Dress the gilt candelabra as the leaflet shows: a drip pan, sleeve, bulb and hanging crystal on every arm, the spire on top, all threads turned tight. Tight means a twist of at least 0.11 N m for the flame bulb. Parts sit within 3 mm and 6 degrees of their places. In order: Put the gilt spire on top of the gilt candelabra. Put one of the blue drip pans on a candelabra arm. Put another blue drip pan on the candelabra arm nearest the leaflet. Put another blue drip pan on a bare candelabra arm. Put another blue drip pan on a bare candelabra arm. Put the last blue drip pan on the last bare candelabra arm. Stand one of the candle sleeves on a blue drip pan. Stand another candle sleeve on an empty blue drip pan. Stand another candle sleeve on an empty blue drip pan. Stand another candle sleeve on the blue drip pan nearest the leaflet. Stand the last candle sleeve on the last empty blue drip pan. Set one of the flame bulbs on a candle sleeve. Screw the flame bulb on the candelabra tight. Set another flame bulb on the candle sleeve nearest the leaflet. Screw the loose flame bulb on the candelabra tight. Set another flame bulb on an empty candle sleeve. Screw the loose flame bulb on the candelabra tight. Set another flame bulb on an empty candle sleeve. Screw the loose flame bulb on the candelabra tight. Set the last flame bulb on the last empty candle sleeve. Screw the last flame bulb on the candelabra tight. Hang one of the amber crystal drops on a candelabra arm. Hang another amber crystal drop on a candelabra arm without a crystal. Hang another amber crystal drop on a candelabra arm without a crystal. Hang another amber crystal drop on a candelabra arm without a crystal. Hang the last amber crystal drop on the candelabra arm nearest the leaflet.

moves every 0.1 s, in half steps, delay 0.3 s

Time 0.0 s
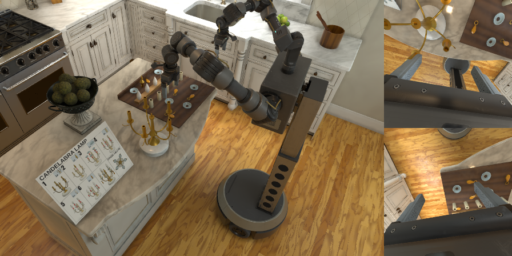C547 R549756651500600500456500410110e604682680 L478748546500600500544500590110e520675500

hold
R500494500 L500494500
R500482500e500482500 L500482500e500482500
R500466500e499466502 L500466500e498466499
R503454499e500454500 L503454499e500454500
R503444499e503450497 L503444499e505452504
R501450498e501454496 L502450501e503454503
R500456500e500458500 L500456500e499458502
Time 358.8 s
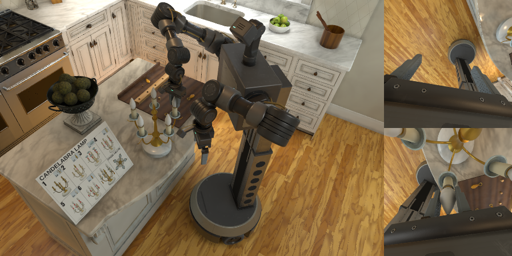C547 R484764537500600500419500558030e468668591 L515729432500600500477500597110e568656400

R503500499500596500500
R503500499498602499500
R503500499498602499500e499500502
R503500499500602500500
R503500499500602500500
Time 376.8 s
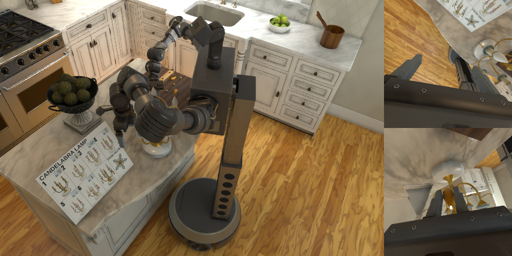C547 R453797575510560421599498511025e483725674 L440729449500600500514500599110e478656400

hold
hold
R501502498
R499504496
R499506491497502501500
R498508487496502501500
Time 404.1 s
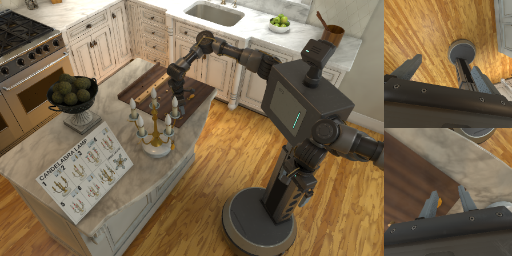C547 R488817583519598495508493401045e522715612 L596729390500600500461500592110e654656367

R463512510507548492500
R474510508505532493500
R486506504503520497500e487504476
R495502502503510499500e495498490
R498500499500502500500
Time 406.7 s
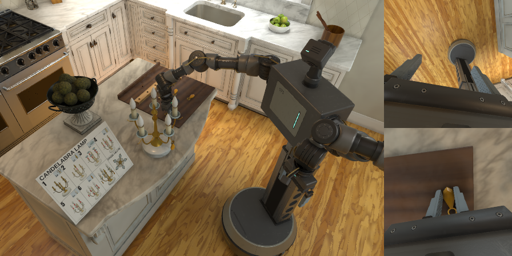C547 R478833586524597490460500409025e515732594 L596729390500600500461500592110e654656367

R500482500499500502500
R501466498497496508500
R501450496493490514500
R506440487488482528500e554458606
R512436479486474542500
R524436468485470550500
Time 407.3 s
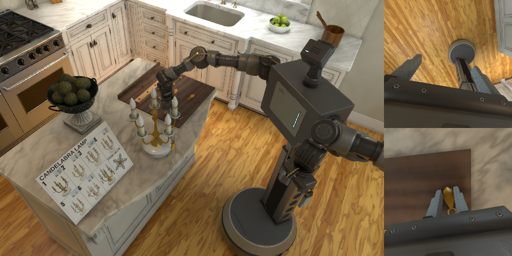C547 R478827586519597488463496407025e518726602 L596729390500600500461500592110e654656367

R537442456487468550500
R545450444488468553500
R549456439492470554500
R551460433495470556500
R550462429500470555500
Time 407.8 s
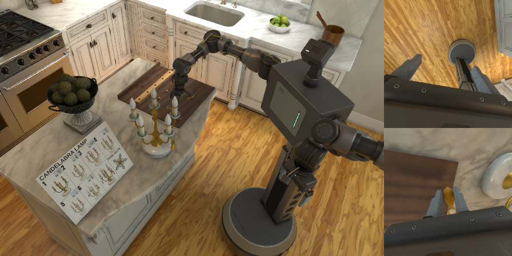C547 R486810575476594476499475403025e538719631 L596729390500600500461500592110e654656367

R550466422504472556500
R549466413505474559500
R541472425506480551500
R532480444506486538500
R523486457505490529500
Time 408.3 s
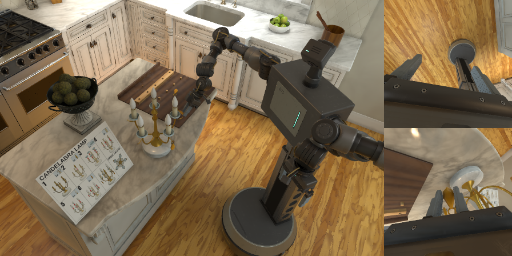C547 R499800555440573468534487407025e548722638 L596729390500600500461500592110e654656367

R516490467503494522500
R509496480503496516500
hold
hold
R498500499
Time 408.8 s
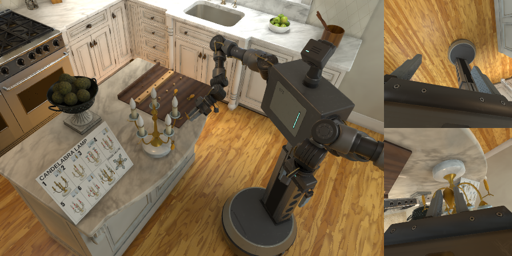C547 R504797546428561466541498409025e546733635 L596729390500600500461500592110e654656367

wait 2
R498502499
R496502499
R493504495499500502500
R489508494
R483512494501500504500
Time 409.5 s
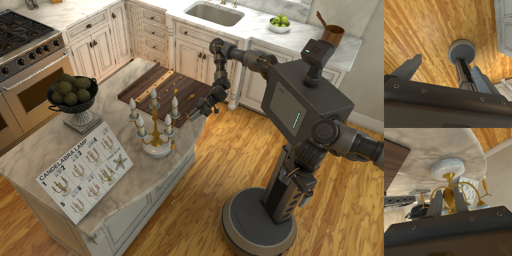C547 R504797546428560466541499409025e546735635 L596729390500600500461500592110e654656367

R477514492500500506500
R476514490497500508500
R480512491495500509500
R482512492494500513500
R484512492492500516500
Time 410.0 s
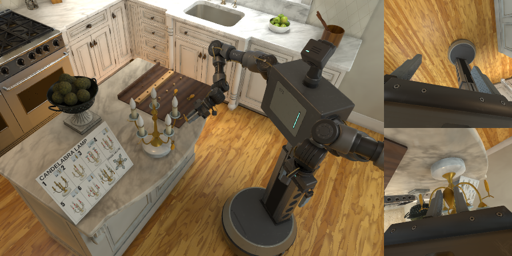C547 R499800544426557466542500409025e543739632 L596729390500600500461500592110e654656367

R483512494492500518500
R483510494491500520500
R486508493491500520500
R487506495492502518500
R489506496495502515500
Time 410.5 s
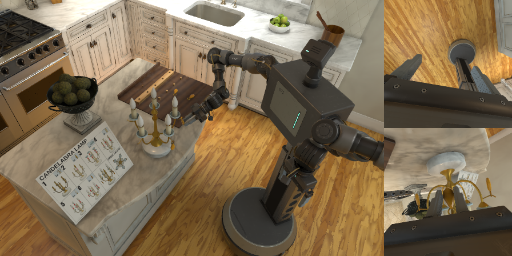C547 R494804542418543462542499409025e544750627 L596729390500600500461500592110e654656367

R491504495495500513500
R494504498495500509500
R496502499495500507500
hold
hold
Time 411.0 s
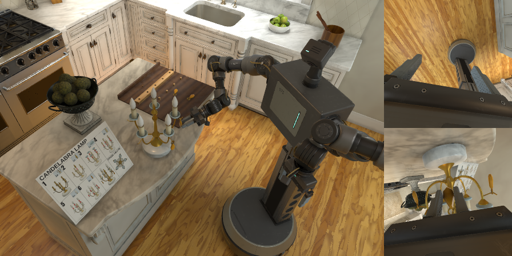C547 R492805541414531460542499409025e544757623 L596729390500600500461500592110e654656367

R501500498500500500517
hold
hold
hold
hold
hold
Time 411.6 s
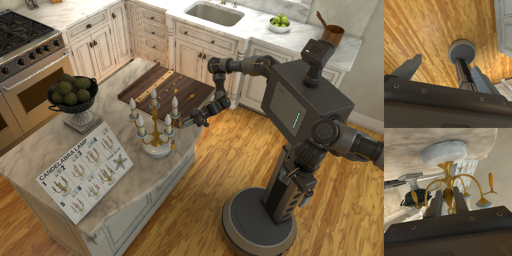C547 R491805541413528460542499409025e545758623 L596729390500600500461500592110e654656367

hold
hold
hold
hold
R505498504
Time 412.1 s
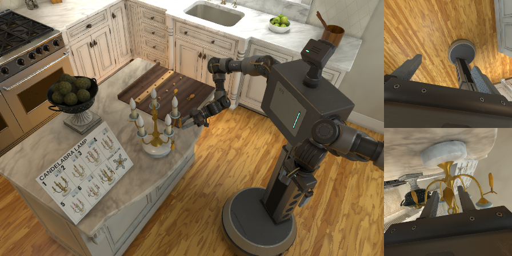C547 R491805541413528460542499409042e545758623 L596729390500600500461500592110e654656367

R511496506
R520494509
R529490514502500501500
R541490523506502500500e531510521
R546490531513504500500e546516527
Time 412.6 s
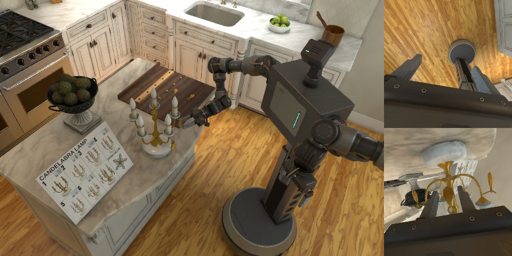C547 R493804542413528460542499409042e546758624 L596729390500600500461500592110e654656367

R542502551525506502500e551516529
R534518571537508504500e553512529
R522532588546508501500e555504532
R513538598549510498500e552496533
R507540606554510498500e550490532
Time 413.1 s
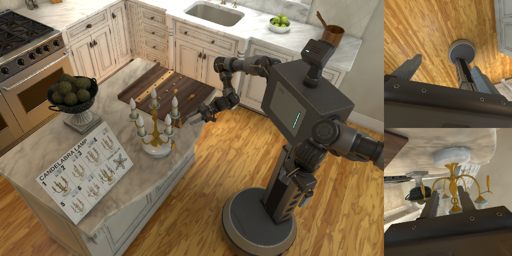C547 R504805553411534469538516409042e557761631 L596729390500600500461500592110e654656367

R506540610554508496500e545484530
R506534606553506493500e541482529
R506528599550506490500e536482525
R505522589544506490500e529482521
R506518580540504489500e518480515
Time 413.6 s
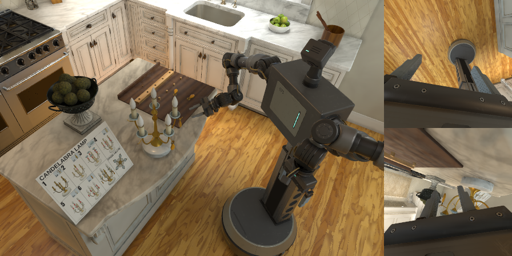C547 R506815583412547496534559426042e569757639 L596729390500600500461500592110e654656367

R505514572534504488500
R505512563531504490503
R506508557527502490500
R507506553525502490500
R506506549522502491500
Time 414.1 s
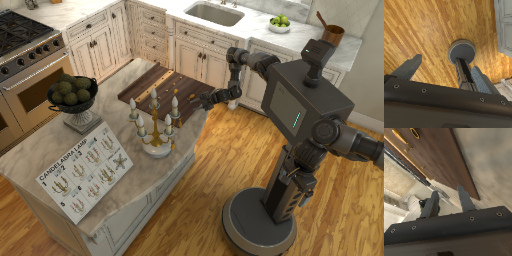C547 R508819601416553514538575446042e573751644 L596729390500600500461500592110e654656367

R505504546522502491500
R505504546520502490500
R506502544520500490500
R506502542518500489500
R507500541518502489500
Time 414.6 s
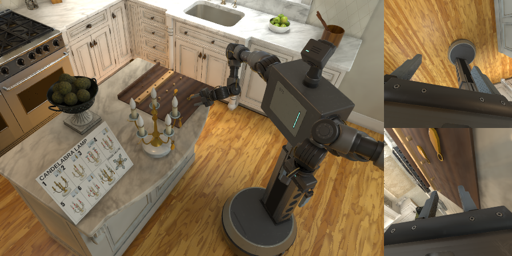C547 R509820614421556527544581462045e571745646 L596729390500600500461500592110e654656367

R507500541518502489500
R508500539517500489500
R507498541517500489500
R507498541518500489500
R509498541519500488500
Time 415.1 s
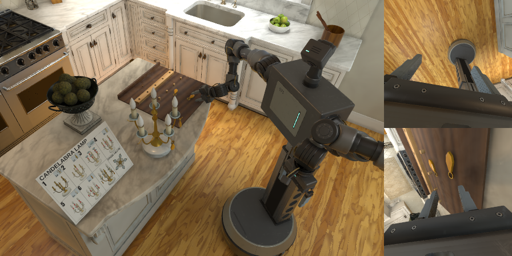C547 R511821626427558537553582477045e569738647 L596729390500600500461500592110e654656367

R510498544520502486500
R510496546518502485500
R511496546518500485500
R514494551521500482500
R514494556524500481500
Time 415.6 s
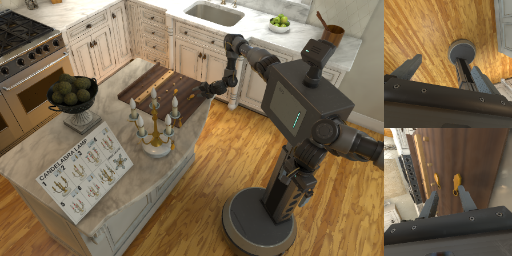C547 R513820636433559546561578489045e566729648 L596729390500600500461500592110e654656367

R515490560524500479500
R520490564526500475500
R522486571527502471500
R526484577528502467500
R530482585530502462500
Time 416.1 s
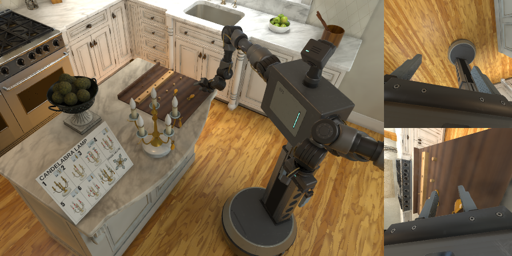C547 R517818651444558559574567505045e562716647 L596729390500600500461500592110e654656367

R532480596532502456500
R533476598531504454500
R535476599532504452500
R532480590527504454500
R527486573519504462500
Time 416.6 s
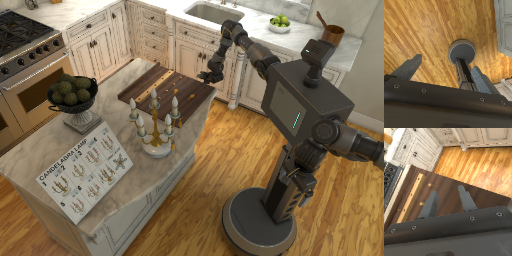C547 R524813674464556575592534519045e561711646 L596729390500600500461500592110e654656367

R520490552514502473500
R513494530508502482500
R505498515
R502500505501500496500
hold
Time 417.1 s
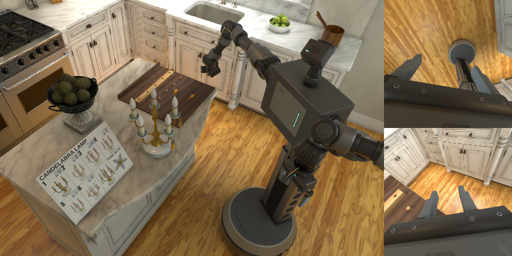C547 R530809692482550585598501520045e561712646 L596729390500600500461500592110e654656367

R501500498500500500500
hold
hold
B501500500
B506500501
B515500503
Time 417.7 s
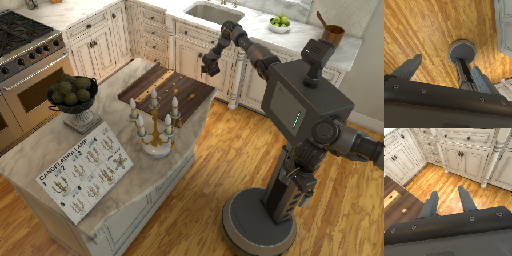C547 R531809692483550585598500520045e561712646 L596729390500600500461500592110e654656367

R496500499 B524500505
B532500507
B540500509
B546500510
B552501511
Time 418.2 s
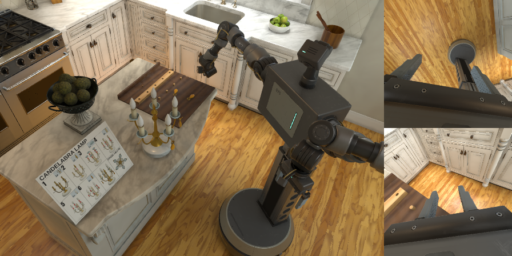C547 R517809686481550584598500522045e550712641 L587729385500600500460500592110e647656363

B557501512
B562501512
B566501512
B569501513
B569501513
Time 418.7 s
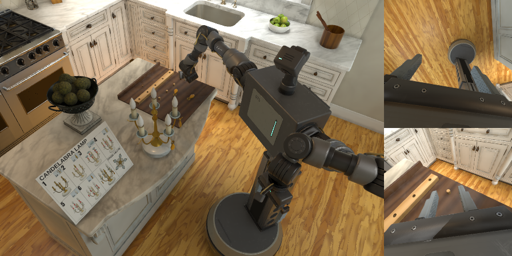C547 R485809670478550584597500525045e518712625 L567729371500600500456500590110e626656352

B569501513
B568501513
B566501513
B562501512
B558501511
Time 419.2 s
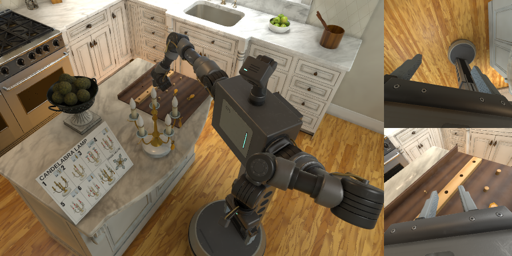C547 R438809643473550582595500531045e477712603 L537729350500600500451500587110e600656335

B552501510
B546500509
B540500506
B531500506
B523500506
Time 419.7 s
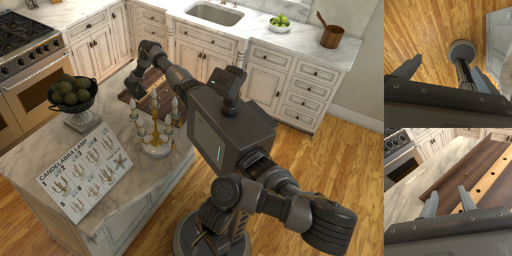C547 R406809622470550581594500534045e445712583 L516729333500600500448500585110e579656321

B514500503
B507500502
hold
hold
hold
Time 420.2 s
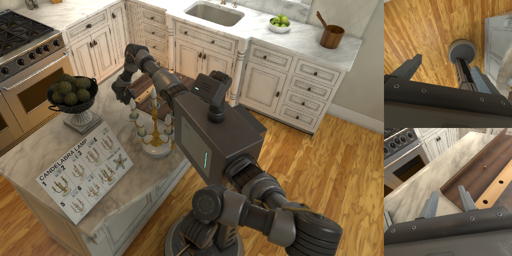C547 R396809615469550581593500536045e434712576 L510729328500600500447500584110e572656315

hold
hold
B500500497
B500500488
B500500473
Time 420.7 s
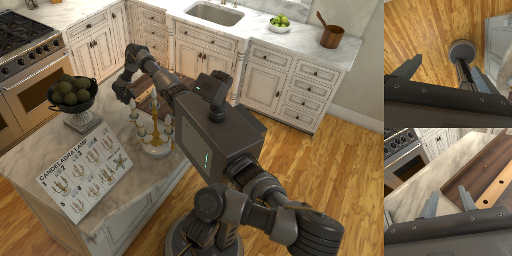C547 R396809615469550581593500536045e434712575 L511729328500600500446500584110e572656315

R503502503 B500500458
R502502505 L497498503 B500500447
B500500438
L497500503 B500500432
R502500501 B500500429
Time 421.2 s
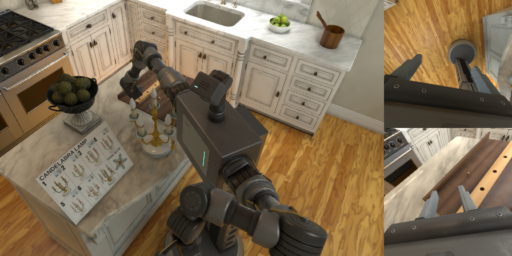C547 R421809634481550584597500522045e449712587 L493729333500600500459500591110e556656312

B500500430
B500500434
B500500439
L501500498 B500500448
B500500461
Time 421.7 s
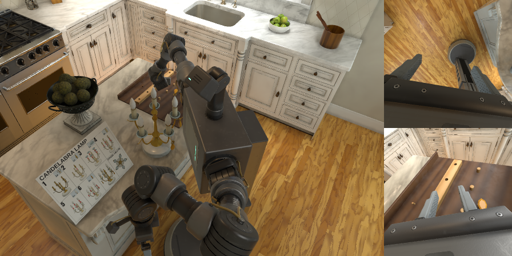C547 R472809659503550586600500496045e487712605 L464729350500600500484500599110e518656313

R499498497 L501500496 B500500475
R497498497 B500500489
R495498496 L502500494
hold
hold
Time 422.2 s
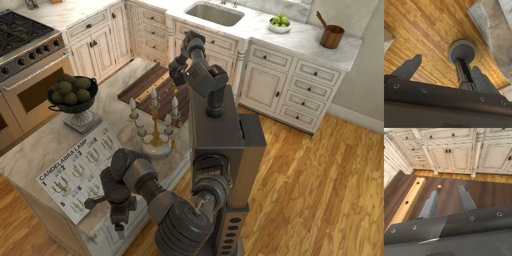C547 R495809665512550586599500486045e507712611 L453729358500600500495500600110e500656317

hold
L501500503
hold
hold
hold
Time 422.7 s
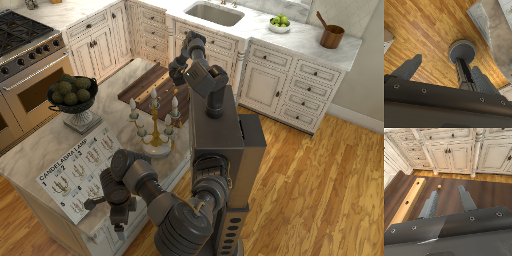C547 R494809664512550586599500486045e507712611 L454729358500600500495500600110e501656316

R492504493
R484510486
R469522472
R456532463
R447536456
R449534457
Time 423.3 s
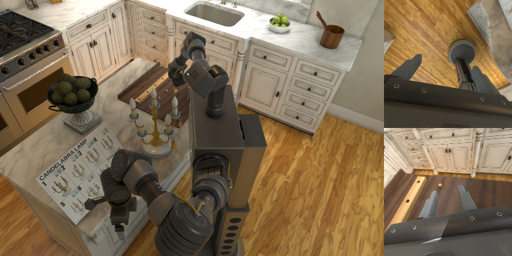C547 R490811661512550586599500486045e507717611 L454729357500600500495500600110e501656316

R461526467
R476516479
R491506490
hold
R500500500
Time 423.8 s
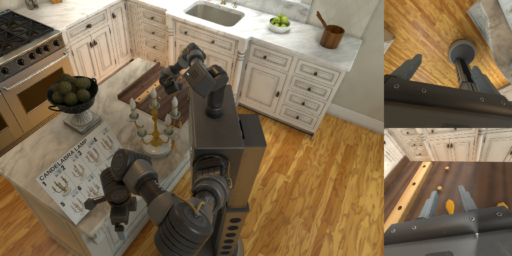C547 R480819653512550586599500486045e506734609 L453729358500600500495500600110e501656316

hold
hold
hold
hold
R502500501
hold
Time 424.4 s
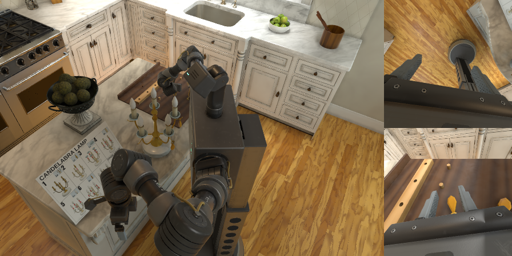C547 R479819652512550586599500486045e506735609 L454729358500600500495500600110e501656316

R502500501
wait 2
R500506500
R499516502
R499530502500502500500
R499540502500502500493
R499542502
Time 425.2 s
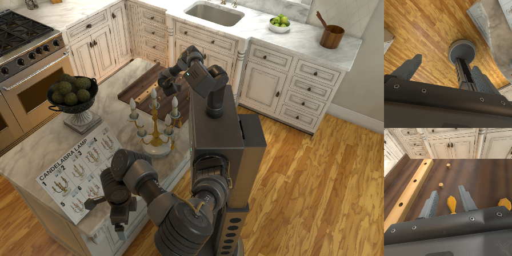C547 R479820652512550586599500486045e506735609 L454729357500600500495500600110e501656316

R500540500500500500491
R500530500
R500518500
R500506500
hold
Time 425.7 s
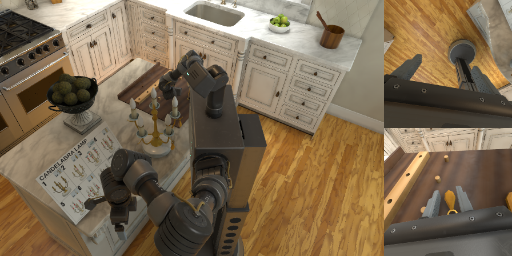C547 R479831652514550586599500484036e505743607 L454729358500600500495500600110e501656316

hold
R500500500500500500482
hold
hold
hold
hold
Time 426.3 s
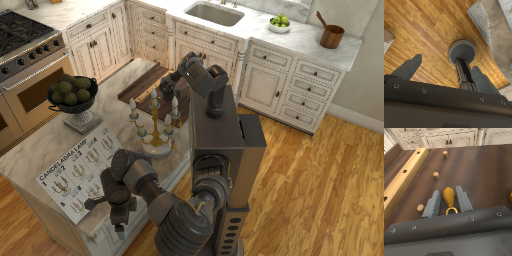C547 R479832652513550586599500485035e505743606 L454729358500600500495500600110e501656316

hold
hold
R500500500500500500504
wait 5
R500490500
R501480498
R501464498498500499500
R499454496492500497500
R492456480483498494500
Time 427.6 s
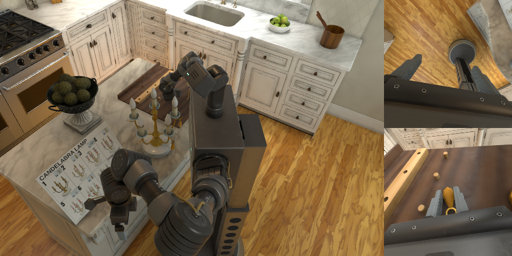C547 R479830652513550586599500485025e506742607 L454729358500600500495500600110e501656316

R484470461474494491500
R472486440468492489500
R462500425466492488500
R460506431472494490500
R465506448479494493500e477508494
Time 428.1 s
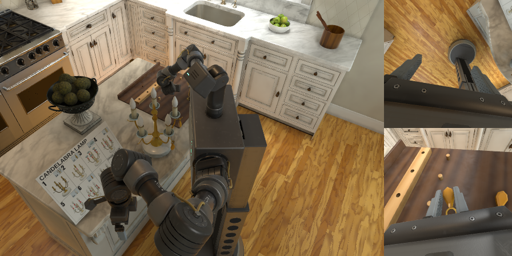C547 R476821645513563576599492490025e505732609 L454729357500600500495500600110e501656316

R473506457483494494500e468492495
R474504459485494495500e465484496
R473502455485494495500e465484496
R465502448483494494500e461486495
R461504442481492493500e458490492
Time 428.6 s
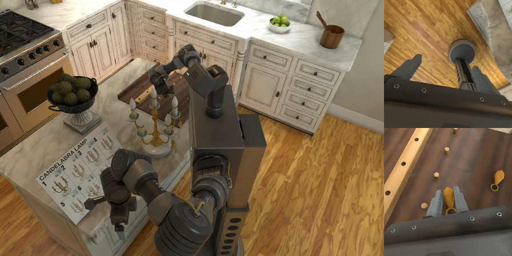C547 R467823630514576564599484498025e499732608 L454729358500600500495500600110e501656316

R458504439479490493500e457490489
R448504425475488491500e448494484
R438506411472484490500e441498480
R433506400469482491500e436496476
R433504400469480491500e435490473
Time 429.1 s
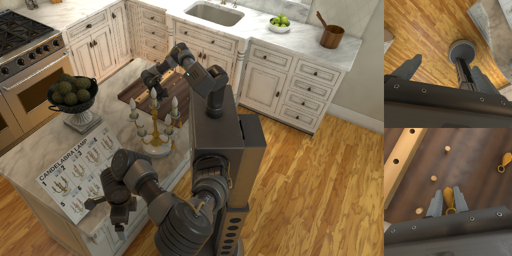C547 R457823614514585550597478509025e487729605 L454729358500600500495500600110e501656316

R431502400470478489500e432484470
R431500400470478489500e428478464
R433496400470476489500e422472456
R433492400470474489500e425474453
R434490403472472490500e437486455
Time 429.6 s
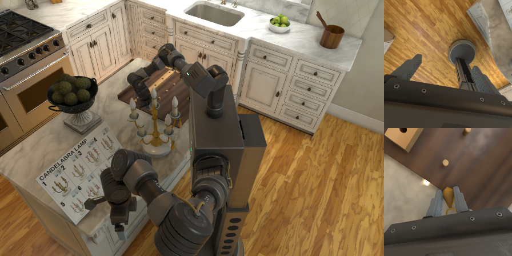C547 R437824585515595525590476536025e469726598 L454729358500600500495500600110e501656316

R438486404472470490500e439486451
R441482408474470491500e438482447
R442478410474468491500e439482443
R447474416474466489500e444486440
R450468419476464490500
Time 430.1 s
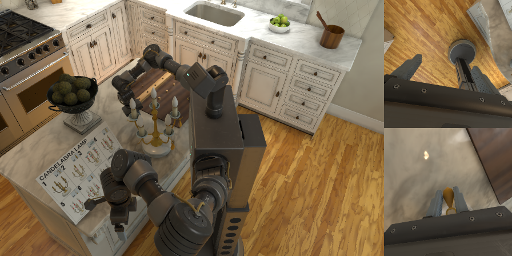C547 R420821560520598506574481564025e451721584 L454729358500600500495500600110e501656316

R456464425476462490500e448476435
R464458434479460488500e452468432
R475450445481460487500e457462434
R487444457485462488500e470460447
R499438472487466489500e480448459
